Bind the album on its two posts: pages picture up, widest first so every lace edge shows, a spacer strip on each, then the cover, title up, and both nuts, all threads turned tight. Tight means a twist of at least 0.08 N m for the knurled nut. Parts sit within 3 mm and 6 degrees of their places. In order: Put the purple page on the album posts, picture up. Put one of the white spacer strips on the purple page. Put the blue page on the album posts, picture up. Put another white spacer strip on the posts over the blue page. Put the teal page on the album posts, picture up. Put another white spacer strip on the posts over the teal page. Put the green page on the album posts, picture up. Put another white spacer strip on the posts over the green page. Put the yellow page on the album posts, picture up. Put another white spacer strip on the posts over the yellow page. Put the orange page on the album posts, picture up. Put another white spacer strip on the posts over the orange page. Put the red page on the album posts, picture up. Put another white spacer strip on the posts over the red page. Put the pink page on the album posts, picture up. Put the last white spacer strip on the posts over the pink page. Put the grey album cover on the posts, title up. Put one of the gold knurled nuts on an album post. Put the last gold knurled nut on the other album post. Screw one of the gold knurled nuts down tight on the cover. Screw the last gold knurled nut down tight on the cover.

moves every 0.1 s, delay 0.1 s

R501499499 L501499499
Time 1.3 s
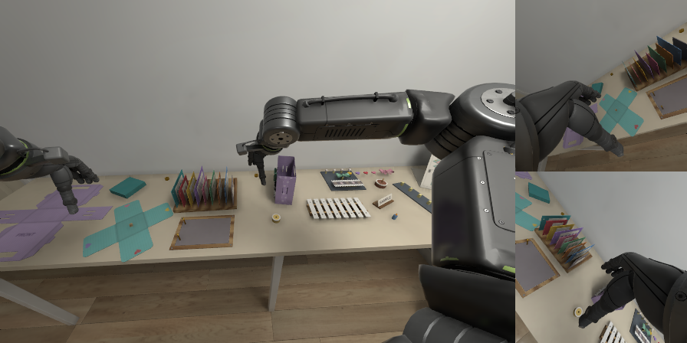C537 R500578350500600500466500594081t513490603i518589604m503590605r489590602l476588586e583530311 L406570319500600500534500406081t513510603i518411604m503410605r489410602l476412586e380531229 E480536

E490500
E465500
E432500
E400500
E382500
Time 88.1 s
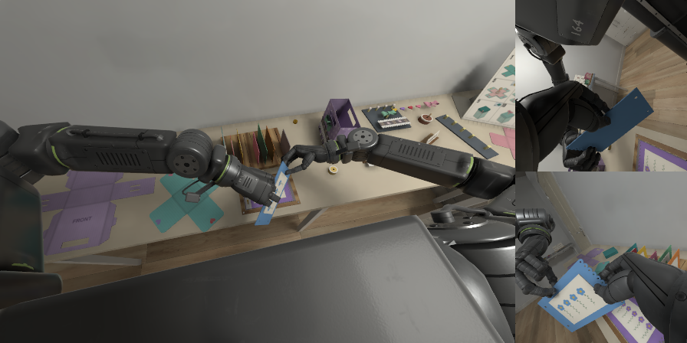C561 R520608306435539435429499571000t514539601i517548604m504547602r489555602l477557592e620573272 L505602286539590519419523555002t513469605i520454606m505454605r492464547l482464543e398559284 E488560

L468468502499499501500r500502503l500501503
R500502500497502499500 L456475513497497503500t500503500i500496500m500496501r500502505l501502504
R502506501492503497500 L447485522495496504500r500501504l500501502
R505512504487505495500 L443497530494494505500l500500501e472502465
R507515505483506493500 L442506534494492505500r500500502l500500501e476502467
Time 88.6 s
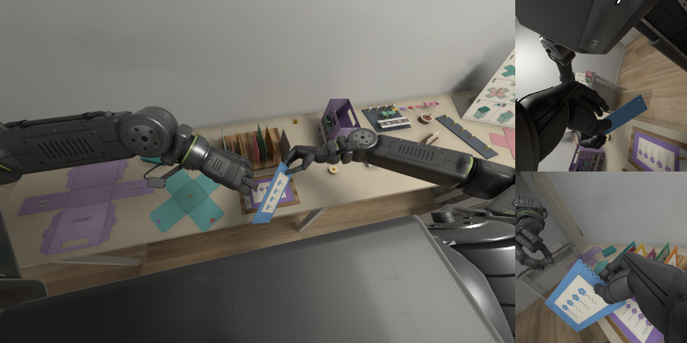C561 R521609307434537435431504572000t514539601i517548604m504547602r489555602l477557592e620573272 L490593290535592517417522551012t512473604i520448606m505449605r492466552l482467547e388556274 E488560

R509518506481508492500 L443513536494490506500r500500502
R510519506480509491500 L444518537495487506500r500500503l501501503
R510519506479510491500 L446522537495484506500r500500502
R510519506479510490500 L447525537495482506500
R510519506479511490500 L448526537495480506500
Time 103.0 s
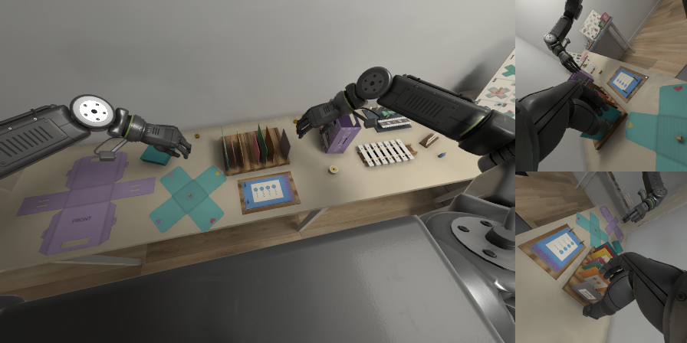C561 R544611344496598520402500481060t513501605i517578606m504569604r489573602l477575592e616565286 L443610323511599513401512497012t513473605i520448606m505448606r492466555l482467550e377559256 E488560

Rt500490499i496509498m501473465r502465460l505458469
Rr502482463l503472458
Ri499503499l500494468
Rm500499494l499502485
Rr500500497l500501497
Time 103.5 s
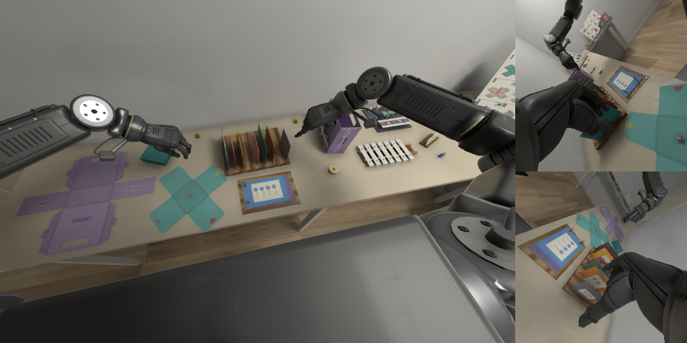C561 R544611344496598520402500481060t513490603i513589604m505536567r492534558l482532554e616565286 L443610323511599513401512497012t513473605i520448606m505448606r492466555l482467550e377559256 E488560

Rm500500496l500500497 B500498500
B500493500
Rl500500499 B500485500
B501476500
L504499500 B501468500
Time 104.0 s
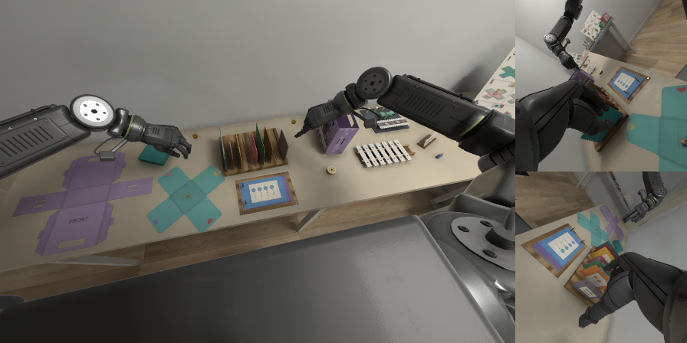C561 R545611344496598520402500481060t513490603i513589604m505536562r492534556l482532550e616565286 L444610323512598513401512497012t513473605i520448606m505448606r492466555l482467550e378559256 E488560

B501461500
B501455500
B501449500
B501444500
B501439499
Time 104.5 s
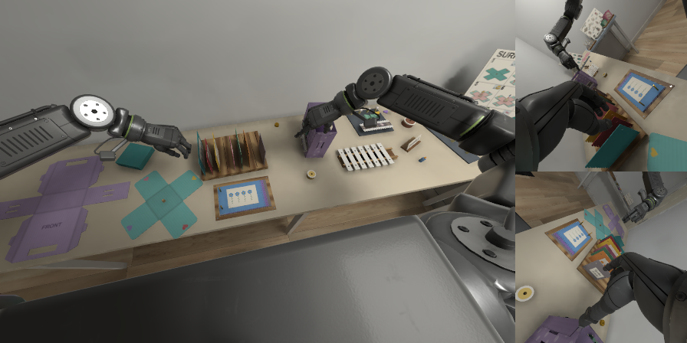C561 R544611344496598520402500481060t513490603i513589604m505536562r492534556l482532551e613565285 L444610323512598513401512497012t513473605i520448606m505448606r492466555l482467550e375559256 E488560

B501436499
B501433500
B502432500
B502431500
B501432499
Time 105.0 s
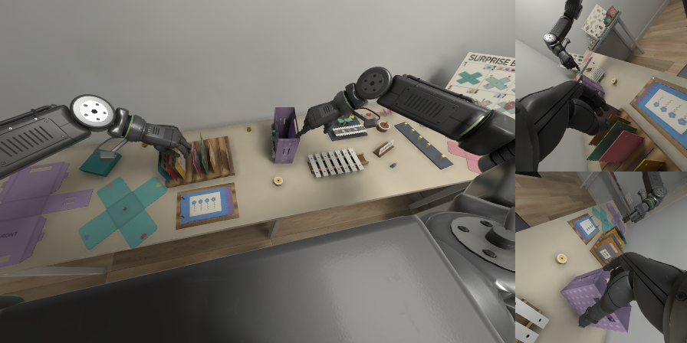C561 R544611344496598520402499481060t513490603i513589604m505536562r492534556l482532551e612565285 L443610323511599513401512497012t513473605i520448606m505448606r492466555l482467550e374559255 E488560

B501433500
B501435500
B501439500
B501444499
B501449500
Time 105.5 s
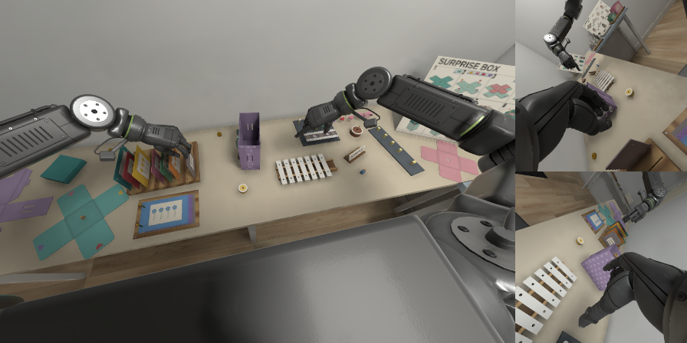C561 R544611344495598520402499481060t513490603i513589604m505536562r492534556l482532551e612565285 L443610323511599513401512497012t513473605i520448606m505448606r492466555l482467550e374559255 E488560

B501454500
B501461500
B501468500
B501476500
B500484500
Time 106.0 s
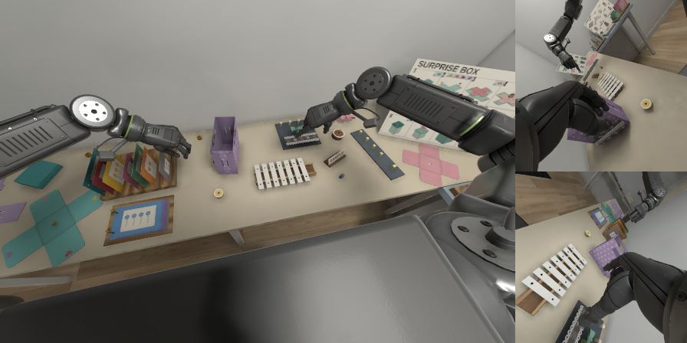C561 R544611344495598520402499481060t513490603i513589604m505536562r492534556l482532551e613565285 L443610323511599513401512497012t513473605i520448606m505448606r492466555l482467550e375559256 E488560

B500492500
hold
hold
hold
hold
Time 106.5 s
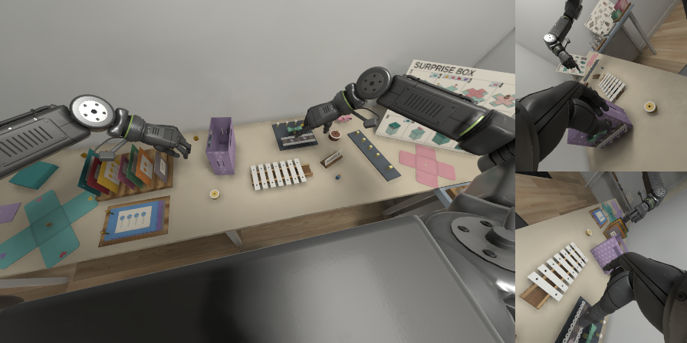C561 R544611344496598520402500481060t513490603i513589604m505536562r492534556l482532551e616565286 L443610323511598513401512497012t513473605i520448606m505448606r492466555l482467550e378559256 E488560

hold
R500510500498500500500t500508501i500496501l501501500
R499522501496500499500t500511498i500491500
R498538503494500499500t500514492i500490496
R498549504492500498500t500512487i500488489
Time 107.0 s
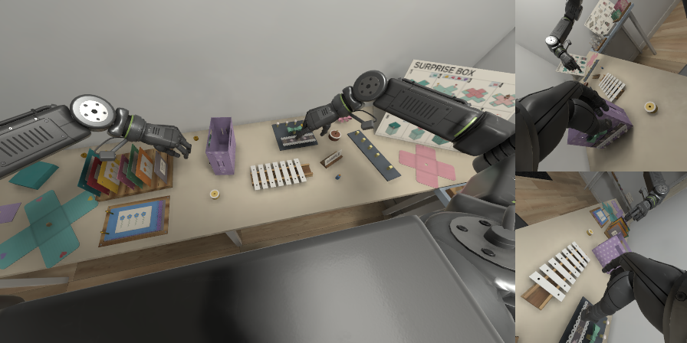C561 R544616345496598518402499481048t513499604i513582605m505536562r492534556l482533550e615566287 L443610323511598513401512497012t513473605i520448606m505448606r492466555l482467550e377559256 E488560

R498558504490500498500t500510488i500489487
R498563504490500497500t501511493i501490491
R497561504490500498500t501511497i501490496
R497556503492500498500t501511499i501490499
R498545502494500498500t500503500i500495500e481519511
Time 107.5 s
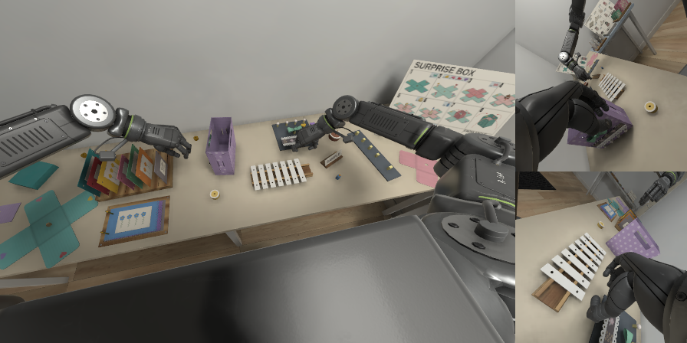C561 R543640347499600503402499481022t514516591i513564592m505536562r492534556l483533550e608576293 L443610323511599513401512497012t513473605i520448606m505448606r492466555l482467550e377559256 E488560

R499533500i501495500
R500519500
Rt500500499
R500502499501500500500t501503500
Rt500501499i500498499l500500499
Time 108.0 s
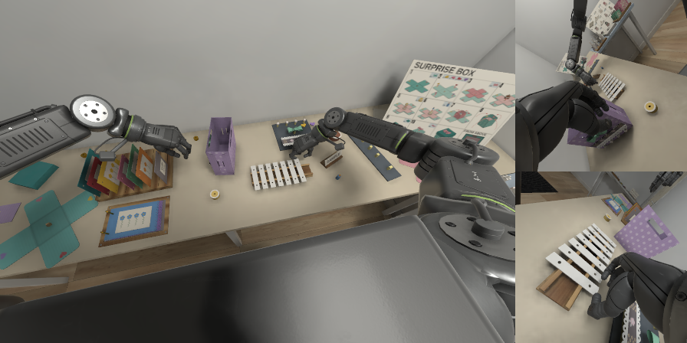C561 R543651347500600499402500481016t514518590i515558592m505536562r492534556l483533550e602582296 L443610323511598513401512497012t513473605i520448606m505448606r492466555l482467550e377559256 E488560

Rt500504499i500495498m501500498r500500498l500500498
Rt500501500i499500500m501500500r499500500l500499500
Rt500503500i500498500r500500499l500499500
Rt500500501i499502501r500500501l500500501
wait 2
R501505492i500501500
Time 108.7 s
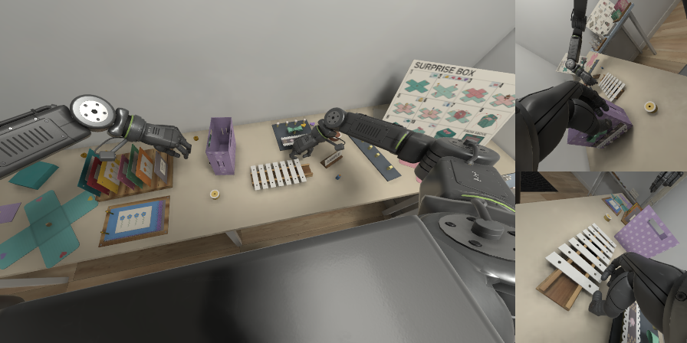C561 R543651347500600500402500481012t514522591i514557591m506536562r492534555l482533550e603582295 L443610323511599513401512497012t513473605i520448606m505448606r492466555l482467550e377559256 E488560

R501511485500499500500
R501515483
R501515487
R501513493
R500512497
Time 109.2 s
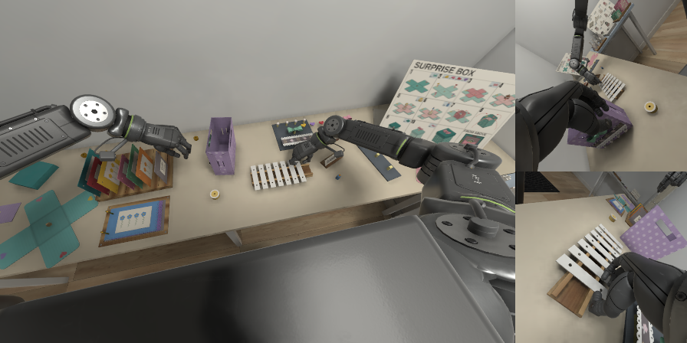C561 R543656343500600500402500480013t514521591i514557591m506536562r492534556l482533550e604583294 L443610323511598513401512497012t513473605i520448606m505448606r492466555l482467550e377559256 E488560

hold
hold
hold
R500501499t500503500i500498501
R500502499t500505500i500496501
hold
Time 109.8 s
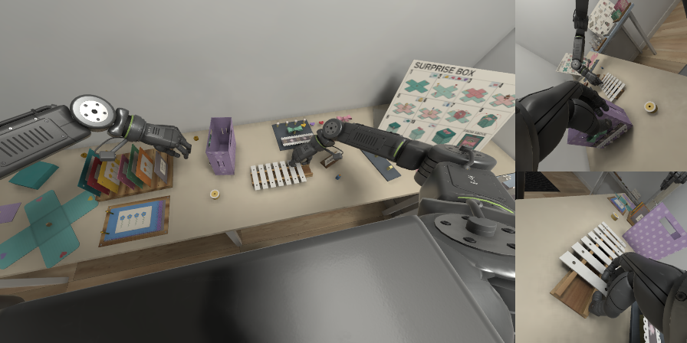C561 R543658342500600500402500480012t514521591i514557591m506536562r492534556l482533550e603585294 L443610323511598513401512497012t513473605i520448606m505448606r492466555l482467550e377559256 E488560

Ri501496501
Ri501496501
Rt500500499i500498499
Rt501504498i501495498m500500498r500500498l500500498
Rt501507496i501493496m500500497
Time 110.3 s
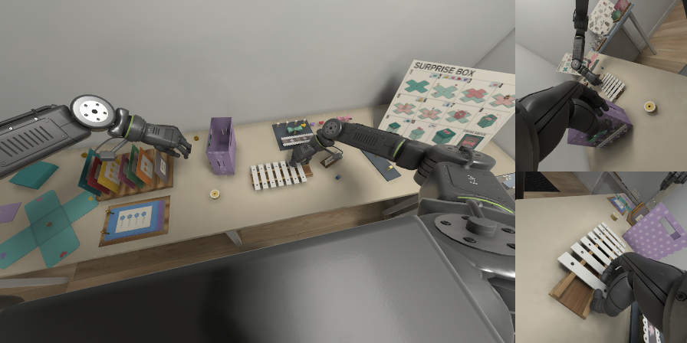C561 R543658343500600500402500480007t514525591i515553592m506536562r492534556l482533550e603585294 L444610323511598513401512497012t513473605i520448606m505448606r492466555l482467550e378559256 E488560

Rt501507497i501493497r500500497l501500498
Rt501508497i501492497m500500497l501501498
Rm500500497r500500498
R501500499r500500498l500500498
R501496499m500500497r500500498l500500498
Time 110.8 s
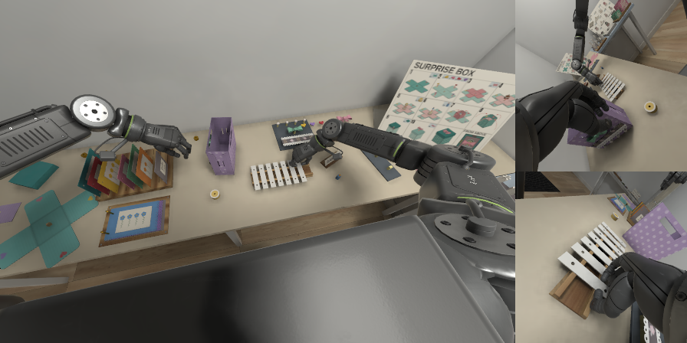C561 R543658342500600500402500480007t514525590i515553591m506536558r492534552l483534547e603585294 L444610323511598513401512497012t513473605i520448606m505448606r492466555l482467550e378559256 E488560

R501490499
R497482498501500500500m500500497r500500498l500500498
R491476495502500500500
R478472490504500501500
R465469486507500502500m500501499r500501498l500501499
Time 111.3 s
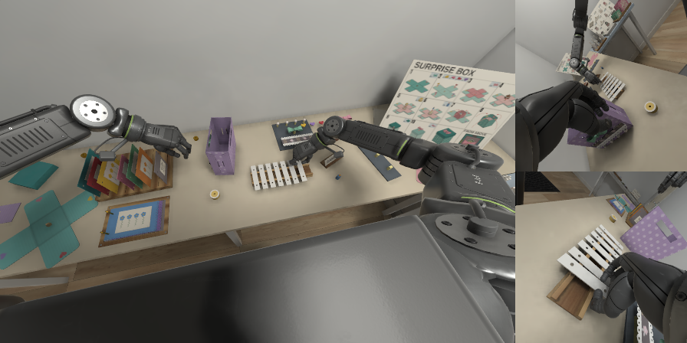C561 R542654342500600501402500480007t514524590i515553591m506536554r492534550l482533545e604583293 L443610323511599513401512497012t513473605i520448606m505448606r492466555l482467550e377559256 E488560

R455467483508500502500e501491504
R451465480509500502500e498491507
R449463479510500502500e495492510
R448463479510500503500
R448463479510499503500m500501500r500501499l500501499
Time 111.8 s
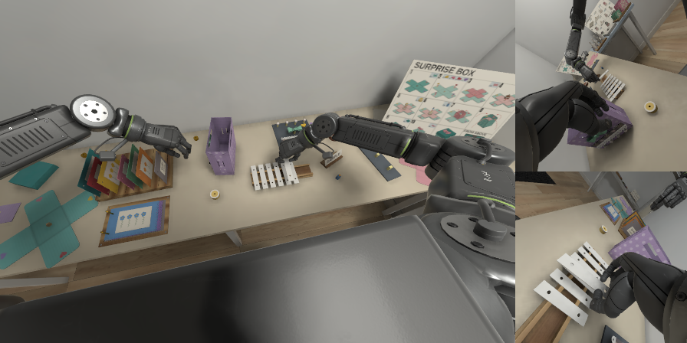C561 R525640336498599512402501480008t514524590i515553591m506537553r492534548l482534544e605579294 L443610323511599513401512497012t513473605i520448606m505448606r492466555l482467550e377559256 E488560

R448462480510499503500
R449462480510500503500
R450463480510500503500
R453466481509500503500
R458470483508500503500
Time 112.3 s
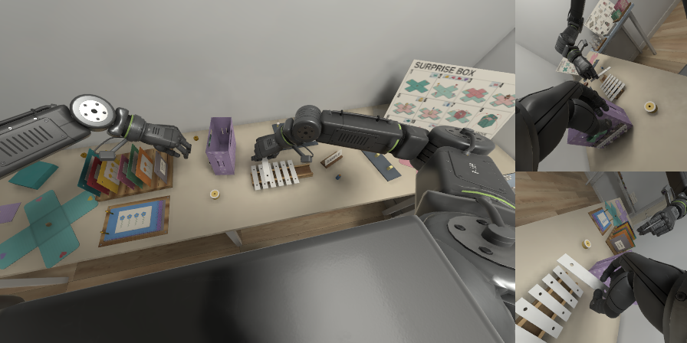C561 R504625329495596526402501480008t514524590i515553591m506538553r492535547l482535543e598579301 L443610323511599513401512497012t513473605i520448606m505448606r492466555l482467550e377559256 E488560

R467476486506500502500
R476482489504500501500
R487489494503500501500
hold
hold
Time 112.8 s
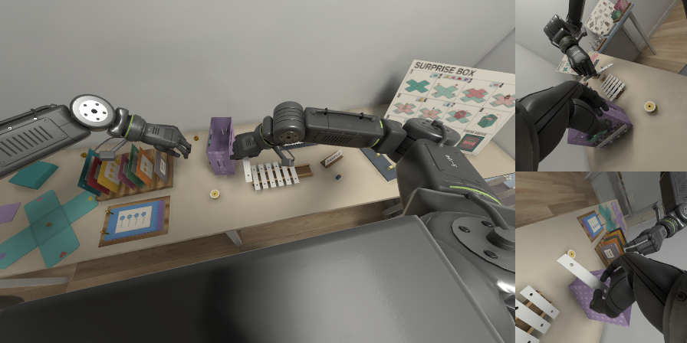C561 R490615324493594534402500480008t514524590i515553591m506538553r492535547l482535543e589580308 L444610323511598513401512497012t513473605i520448606m505448606r492466555l482467550e378559256 E488560

hold
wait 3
R501501499
hold
hold
hold
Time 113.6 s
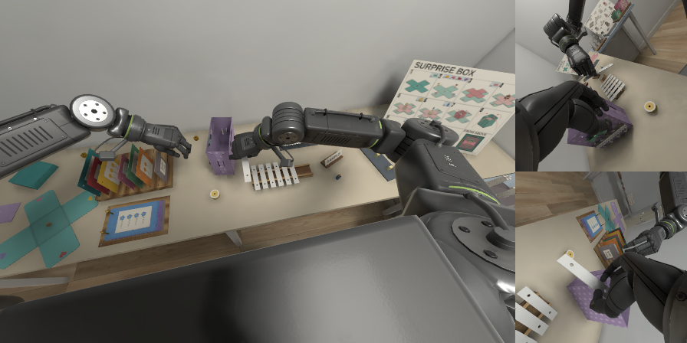C561 R490615324493593535402500480008t514524591i515553591m506538553r492535547l482535543e589580307 L444610323511598513401512497012t513473605i520448606m505448606r492466555l482467550e378559256 E488560

hold
B500502500
B500508500
B499515500
R498499498 B499523500
B498530500
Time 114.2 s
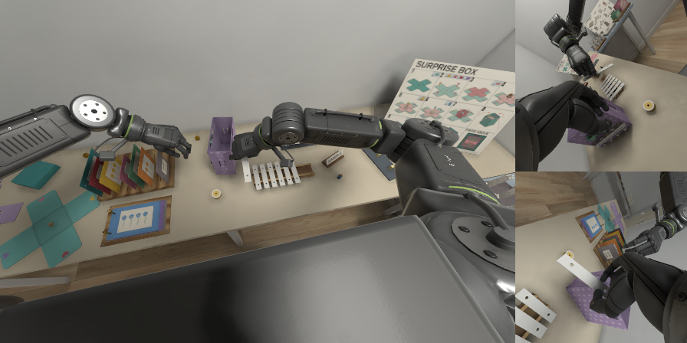C561 R490615324492593535402499480008t514524591i515553591m506538553r492535547l482535543e588580307 L443609322511599513401511497012t513473605i520448606m505448606r492466555l482467550e376559256 E488560

B498538500
B498544500
B498550500
B497554500
B497559500
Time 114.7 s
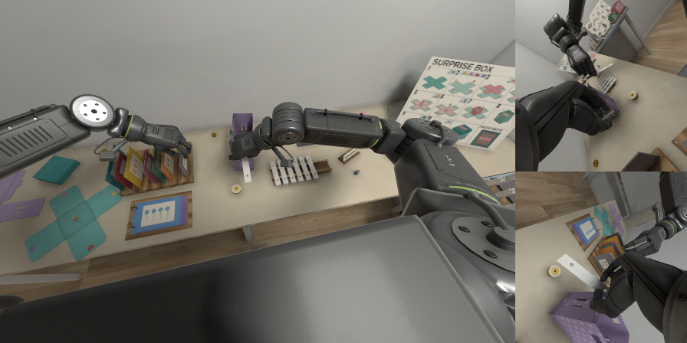C561 R490615324492593535402499480008t514524591i515553591m506538553r492535547l482535543e588580307 L443610323511599513401512497012t513473605i520448606m505448606r492466555l482467550e377559256 E488560

B497563500
B496566500
B496568500
B496569500
B497569500
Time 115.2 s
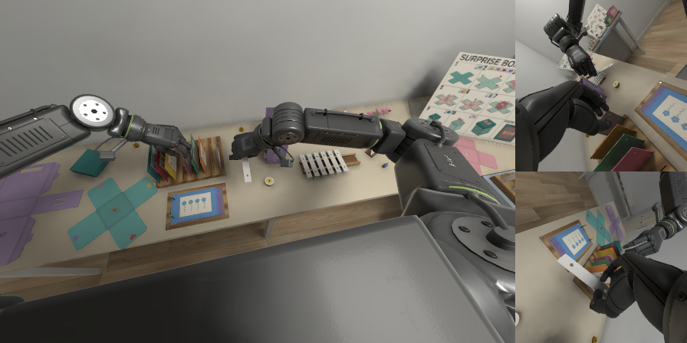C561 R490615324493593535402500480008t514524591i515553591m506538553r492535547l482535543e589580307 L443610323511598513401512497012t513473605i520448606m505448606r492466555l482467550e377559256 E488560

B497568501
B496567501
B496565500
B497562500
B497558500
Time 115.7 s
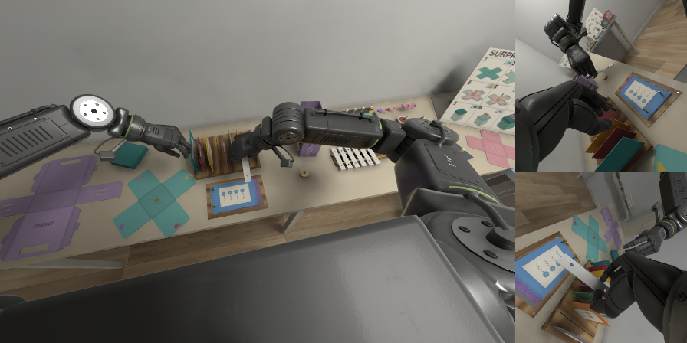C561 R490615324493593535402500480008t514524591i515553591m506538553r492535547l482535543e589580307 L444610323511598513401512497012t513473605i520448606m505448606r492466555l482467550e378559256 E488560

B497553500
B498547500
B498541500
B498535500
B498528500
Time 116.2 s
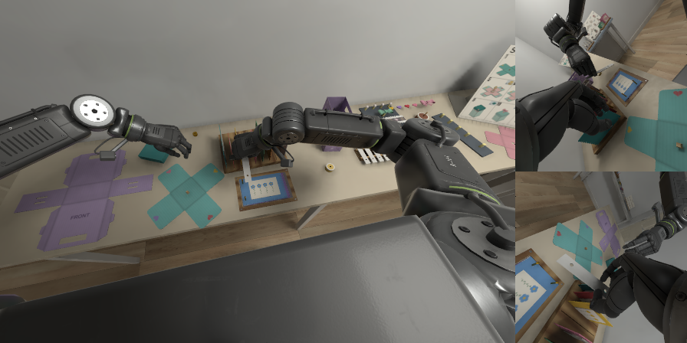C561 R490615324493593535402500480008t514524591i515553591m506538553r492535547l482535543e590580308 L444610323512598513401512497012t513473605i520448606m505448606r492466555l482467550e378559256 E488560

B499521500
B500513500
hold
hold
hold
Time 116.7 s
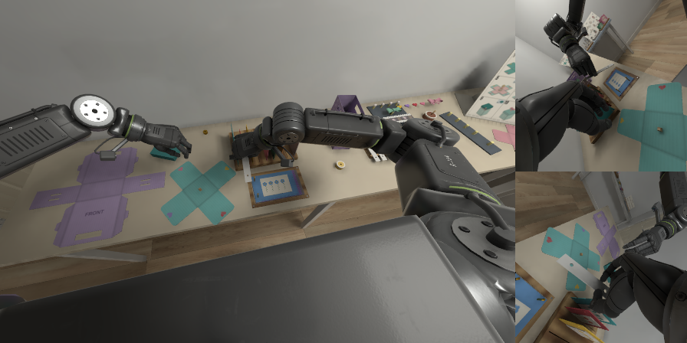C561 R491615324493593535402500480008t514524591i515553591m506538553r492535547l482535543e590580308 L444610323512598513401512497012t513473605i520448606m505448606r492466555l482467550e379559257 E488560

hold
hold
hold
hold
hold
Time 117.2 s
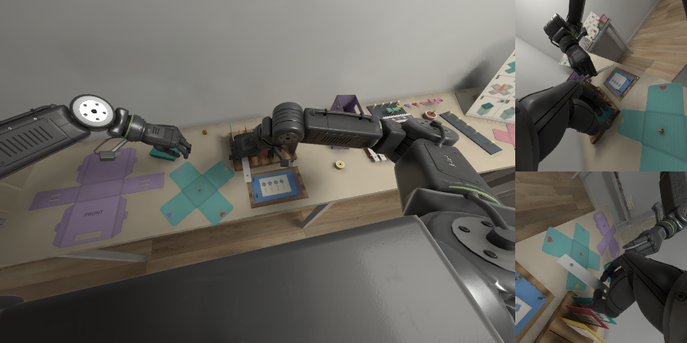C561 R490615324493593535402500480008t514524591i515553591m506538553r492535547l482535543e589580308 L444610323511598513401512497012t513473605i520448606m505448606r492466555l482467550e378559256 E488560

hold
R501508500497500499500
R501517502493500499500
R502530504488500498500
R503540506484500497500
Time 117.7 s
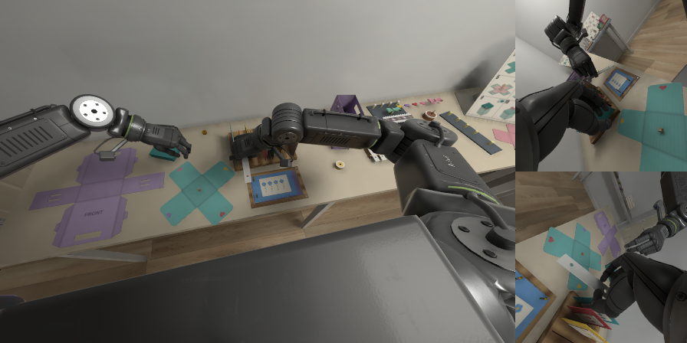C561 R490617324493594532402500480008t514524591i515553591m506538553r492535547l482535543e589581307 L444610323511598513401512497012t513473605i520448606m505448606r492466555l482467550e377559256 E488560

R504548507481500496500
R504552508479500496500
R503550507480500496500
R503545506482500496500
R502536504488500497500
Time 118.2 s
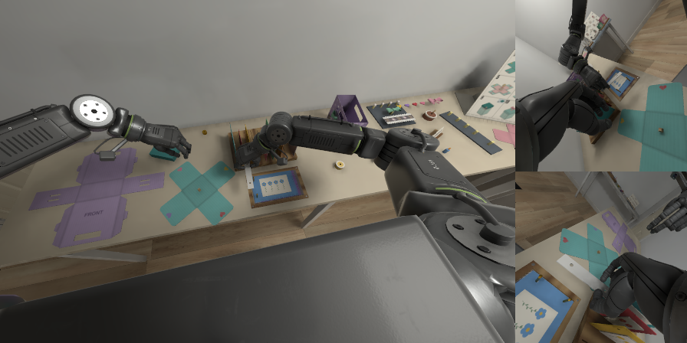C561 R491637326498600506402500480008t514524591i515553591m506538553r492535547l482535543e584587307 L444610323511598513401512497012t513473605i520448606m505448606r492466555l482467550e378559256 E488560

R502528502
R501517500
hold
R500502499500500500500
hold
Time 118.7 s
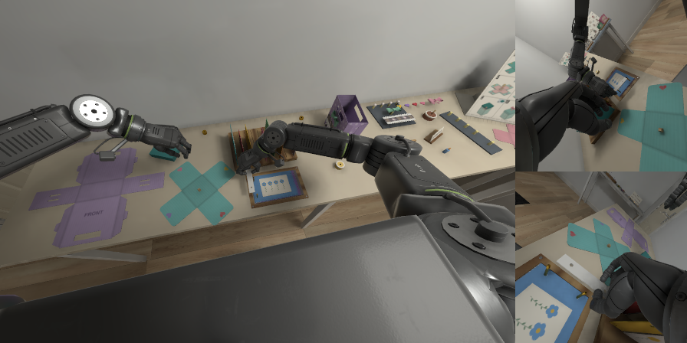C561 R492648327501600495402500480008t514524591i515553591m506538553r492535547l482535543e581592306 L444610323511598513401512497012t513473605i520448606m505448606r492466555l482467550e378559256 E488560

hold
hold
R501499499
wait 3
R504500496499500500500
R507501493
R509501490498499499500
R510502490498498499500
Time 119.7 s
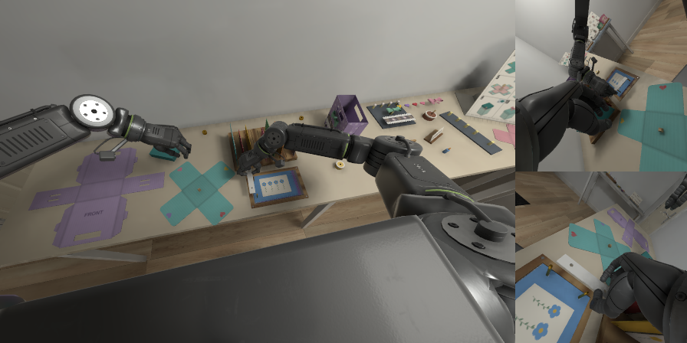C561 R493648326501600494402500480008t514524591i515553591m506538553r492535547l482535543e581592306 L444610323511598513401512497012t513473605i520448606m505448606r492466555l482467550e378559256 E488560

R511502490498498499500
R510502490498498499500
R508503492498499500500
R505504495
R503504497499500500500
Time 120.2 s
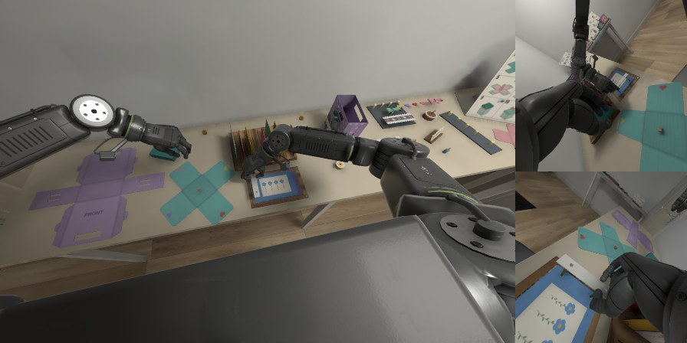C561 R497649322502600492403500478008t514524591i515553591m506538553r492535547l482535543e584592304 L444610323511598513401512497012t513473605i520448606m505448606r492466555l482467550e378559256 E488560

hold
R500502498
hold
R499501499
hold
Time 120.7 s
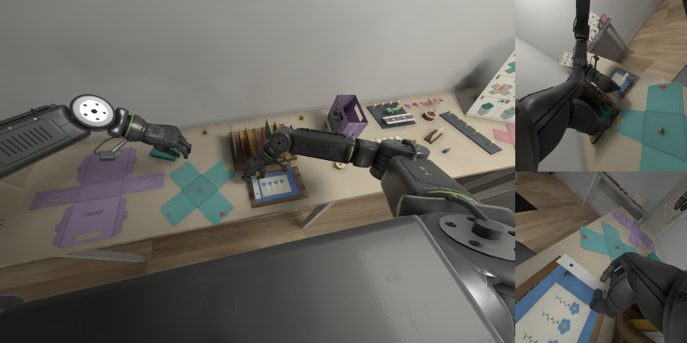C561 R497650322502600491403500478008t514524591i515553591m506538553r492535547l482535543e584592304 L444610323511598513401512497012t513473605i520448606m505448606r492466555l482467550e378559256 E488560

R500501500
hold
R501501500
R502501499
R501501499
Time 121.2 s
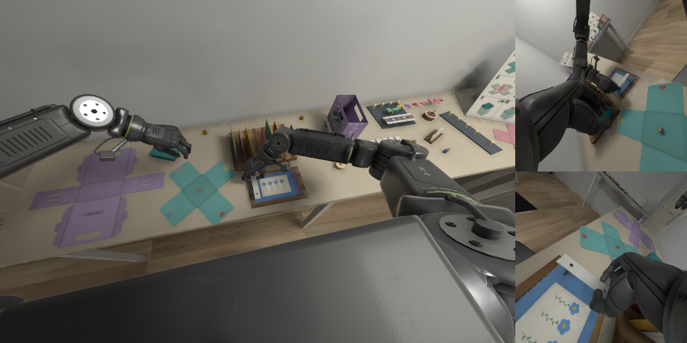C561 R497651322502600491403500478008t514524591i515553591m506538553r492535547l482535543e584592304 L444610323511598513401512497012t513473605i520448606m505448606r492466555l482467550e378559256 E488560

hold
R500501499
R500501499
hold
hold
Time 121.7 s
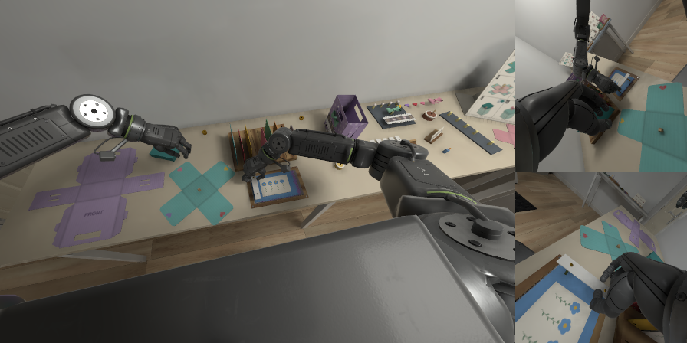C561 R497652322502600491403500478008t514524591i515553591m506538553r492535547l482535543e584593304 L444610323511598513401512497012t513473605i520448606m505448606r492466555l482467550e378559256 E488560

hold
R501502499
R501505499
R501507499
R500506499
R500504499
